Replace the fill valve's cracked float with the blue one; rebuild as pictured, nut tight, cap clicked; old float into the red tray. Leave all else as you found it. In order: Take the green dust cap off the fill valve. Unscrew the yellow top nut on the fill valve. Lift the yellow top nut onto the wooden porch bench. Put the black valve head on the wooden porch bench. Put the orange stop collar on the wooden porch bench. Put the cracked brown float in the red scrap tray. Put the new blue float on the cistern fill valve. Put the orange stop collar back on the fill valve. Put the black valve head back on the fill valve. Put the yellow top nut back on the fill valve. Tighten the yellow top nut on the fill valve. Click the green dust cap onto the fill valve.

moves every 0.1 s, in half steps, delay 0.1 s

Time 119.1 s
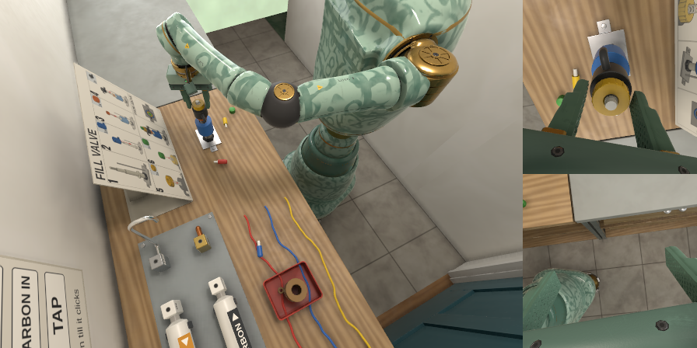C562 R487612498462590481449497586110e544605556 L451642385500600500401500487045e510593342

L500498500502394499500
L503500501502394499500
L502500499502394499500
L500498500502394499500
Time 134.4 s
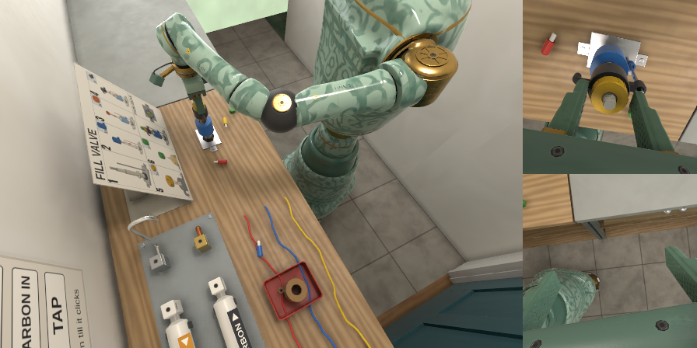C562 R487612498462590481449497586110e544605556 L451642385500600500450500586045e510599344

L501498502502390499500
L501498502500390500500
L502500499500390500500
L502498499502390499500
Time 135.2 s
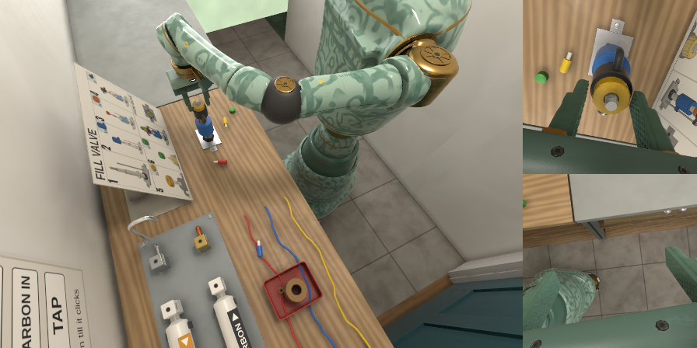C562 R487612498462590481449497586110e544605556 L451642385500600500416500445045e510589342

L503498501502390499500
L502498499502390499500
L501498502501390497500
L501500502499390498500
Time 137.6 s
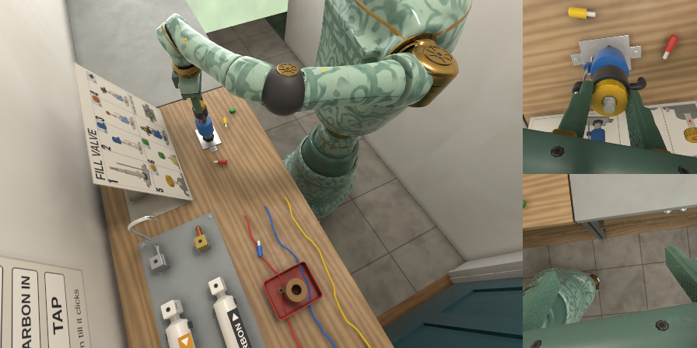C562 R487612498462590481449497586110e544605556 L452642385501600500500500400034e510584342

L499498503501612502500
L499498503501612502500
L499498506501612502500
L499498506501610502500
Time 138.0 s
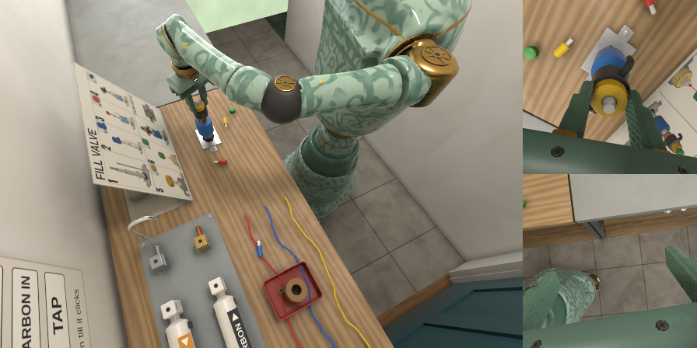C562 R487612498462590481449497586110e544605556 L452642384501600500427500431034e510590342

L499498506501610502500
L502498506501612502500
L502498506501612502500
L502498506501612502500
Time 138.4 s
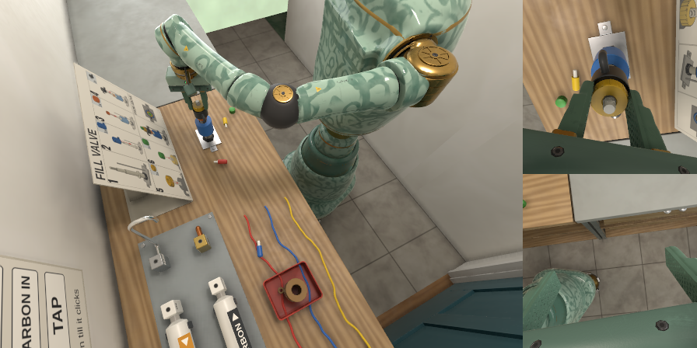C562 R487612498462590481449497586110e544605556 L451642384501600499400501505034e510595343

L503498505501612502500
L502498503501612502490
L501498502501614502490
L500498500498616501490
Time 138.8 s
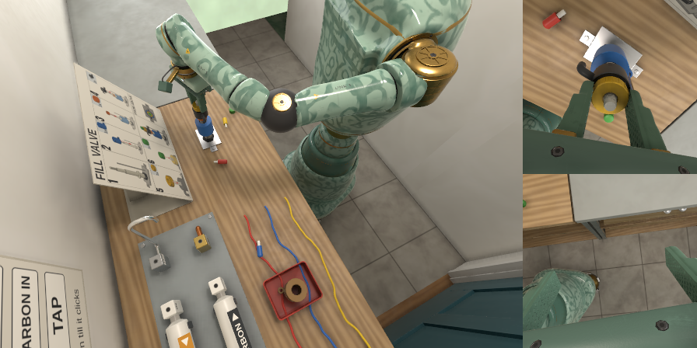C562 R487612498462590481449497586110e544605556 L451642385501600500434500575035e510600344

L500498500499616503490
L500498500499614503490
L500500500500590500466
L501500502500548500500
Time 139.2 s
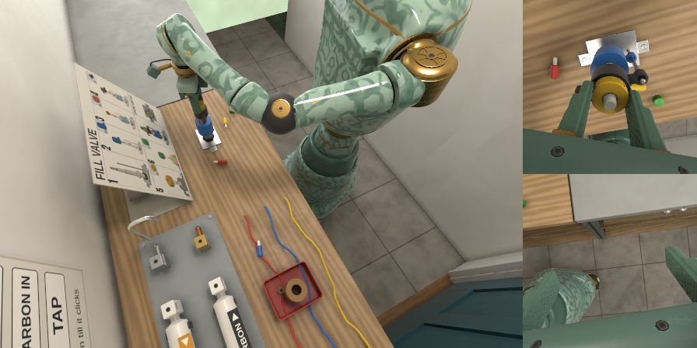C562 R487612498462590481449497586110e544605556 L451642385500600499507501600035e510604346

L501500502501516502500
hold
hold
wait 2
L501498502
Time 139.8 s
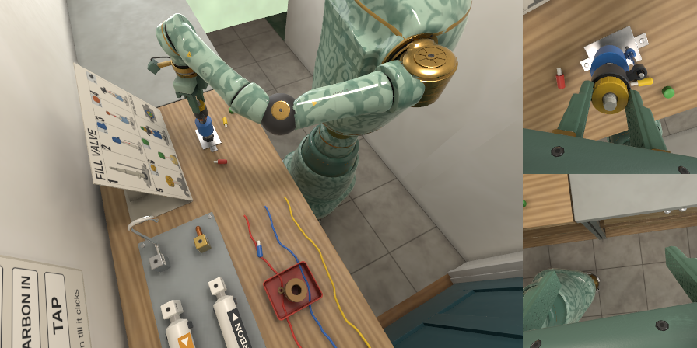C562 R487612498462590481449497586110e544605556 L451642385500600500519500598035e510605346

L501496502500502500517
hold
hold
hold
L502496499
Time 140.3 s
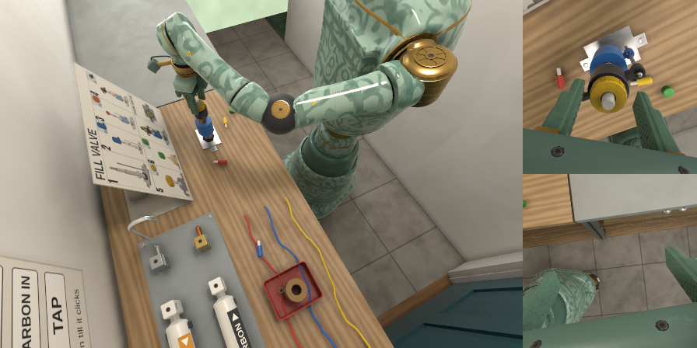C562 R487612498462590481449497586110e544605556 L451642385500600500520500598052e510605346

L502476499
L506456506501500502500
L522458524503502512500
L541476543508506523500
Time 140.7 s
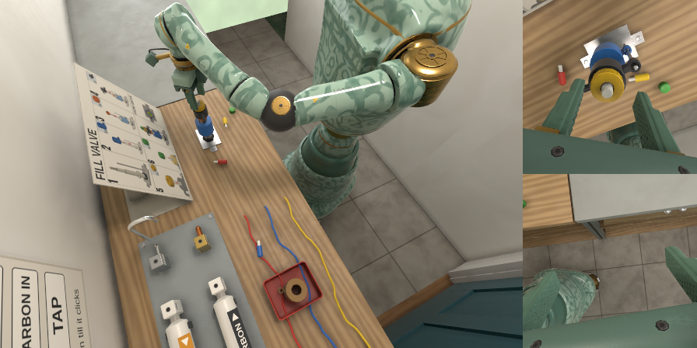C562 R487612498462590481449497586110e544605556 L452636386498600500520500598052e509602346

L553500554510508531500
L555516557511508533490
L546532554511508533500
L535544544512508530500
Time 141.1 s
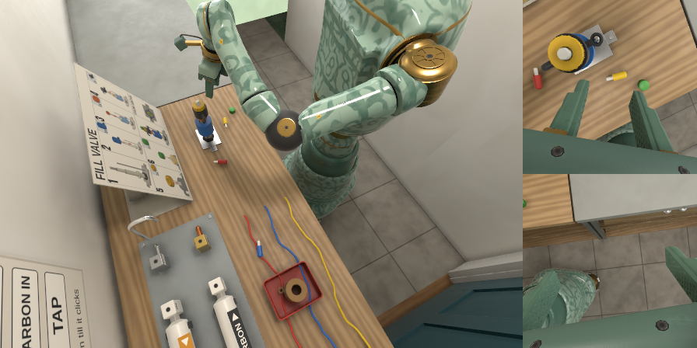C562 R487612498462590481449497586110e544605556 L463636397476597508526499597042e513609338

L527552535512508530500
L524554530511508533500
L524560530511508536500
L524568530511508536500
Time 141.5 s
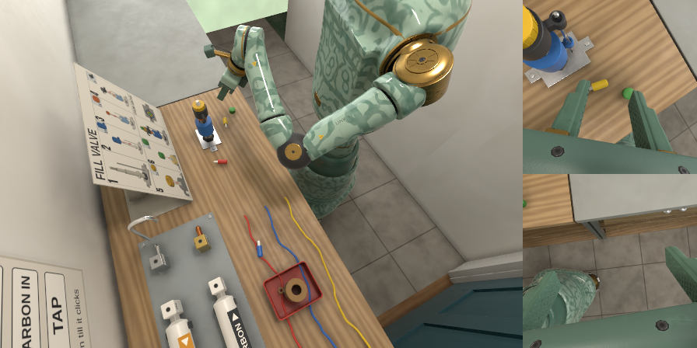C562 R487612498462590481449497586110e544605556 L468647405454587518532497595042e521627336

L524572530512508535500
L524572530514508536500
L524572530511508536500
L522566527510508534500
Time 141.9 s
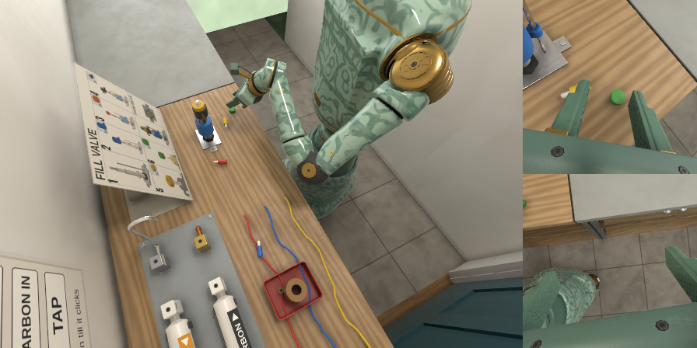C562 R487612498462590481449497586110e544605556 L473663411435571528538498593042e535645334

L515548519509506525500
L509530511505504516500
L505514504
hold
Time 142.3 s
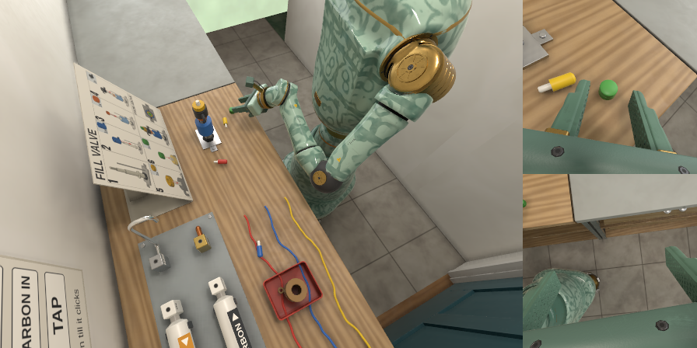C562 R487612498462590481449497586110e544605556 L476672415426559533541500591042e546652332

hold
L490514504
L480530510
L475534513502500499500
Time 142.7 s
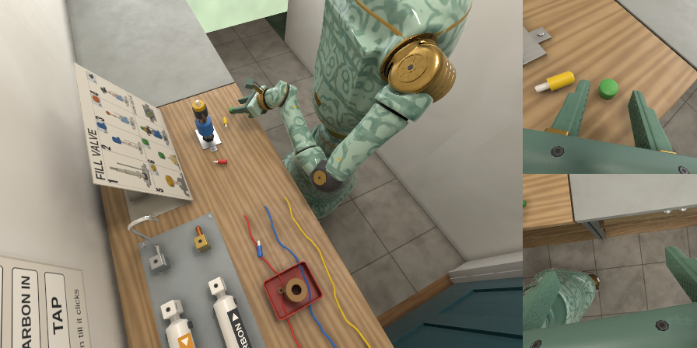C562 R487612498462590481449496586110e544605556 L475674416426559533541500591042e546652332

L475532513
L476526511
L479518508
L489508505
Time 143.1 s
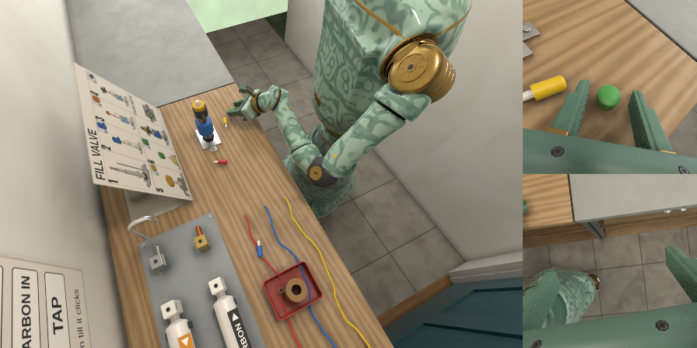C562 R487612498462590481449496586110e544605556 L470680419426559534541499591042e544652335

hold
hold
L500500500500500500460
L500500500500500500460
L500498500500500500460
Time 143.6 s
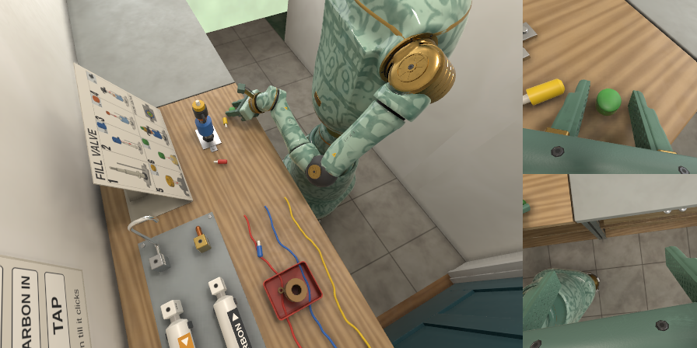C562 R487612498462590481449497586110e544605556 L469681419426559534541499591042e543652336

L500498500500500500490
L500498500500500500490
L502500499500500500490
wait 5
L501478497
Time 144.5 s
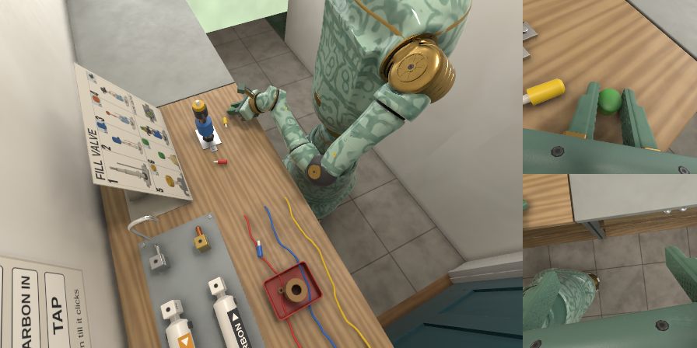C562 R487612498462590481449497586110e544605556 L469681419427559534541499591023e543652336

L499456491
L495438470
L491430449500498500500
L488428436
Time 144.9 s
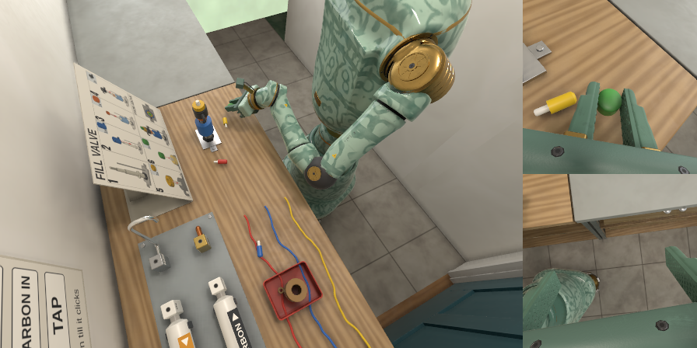C562 R487612498462590481449497586110e544605556 L468672415426559534541499591023e541650333

L486428433500498500500
L488428432498498501500
L488428432498496501500e498460452
L488428432e502458454
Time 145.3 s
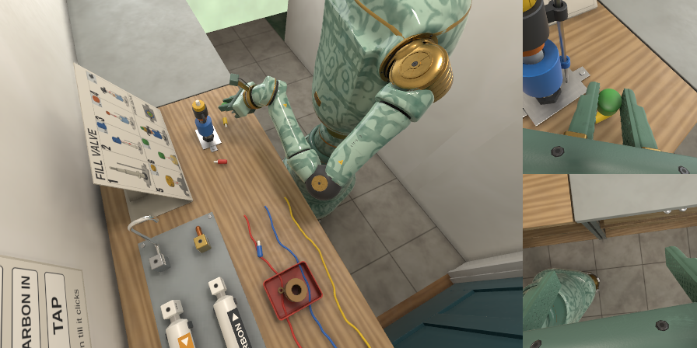C562 R487612498462590481449497586110e544605556 L465657401426559532540500592023e540641322

L488428432500498500500
L487430435500498500500
L488436439
L492450453500498500500
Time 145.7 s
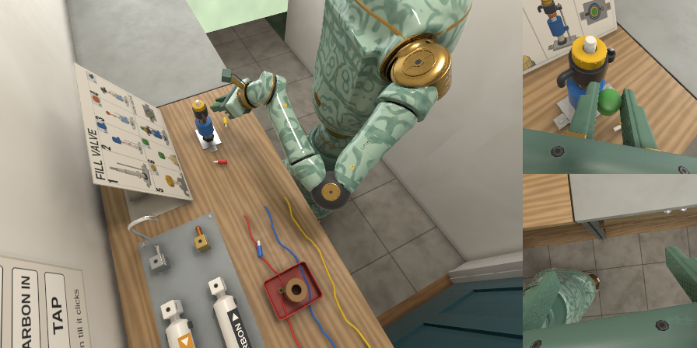C562 R487612498462590481449497586110e544605556 L462642386425559531538500593023e541631312

L495468470
L498484485
L500494496
hold
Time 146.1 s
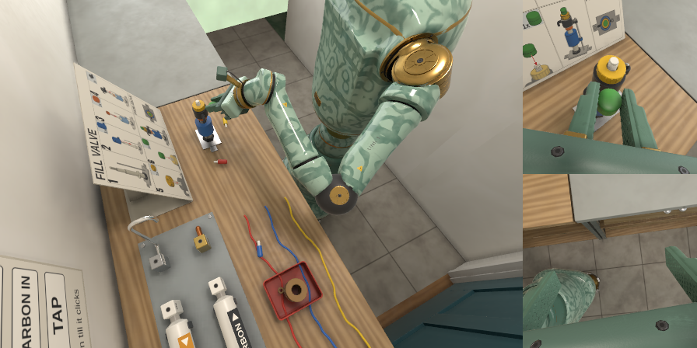C562 R487612498462590481449497586110e544605556 L461636381425559530537500593023e542625307

hold
L478480509
L452466518
L441476523
L446498523
